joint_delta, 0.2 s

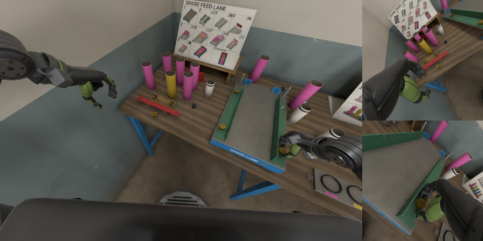R joints -47 68 32 133 45 -65 49, 324 -396 102, -9 4 -100, 96 -25 -10, 34, tips 15 23 124, 23 71 125, 6 72 126, -10 40 66, -22 39 60. L joints 82 81 -65 130 85 -71 26, 391 270 289, -1 0 -100, -91 42 1, 40, tips 15 -19 124, 24 -74 125, 6 -74 125, -10 -40 66, -21 -39 59. Torso joints 473. Base. Head 3 55. Camera 93 3 611, 57 3 -82, 5 -100 0

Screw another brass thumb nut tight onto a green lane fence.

R500500500500500500500494t500504501i500496500m500494500r500500499l501500499 L500500500500500500500499t500500500m500500500r500500500l500500500 B500500500
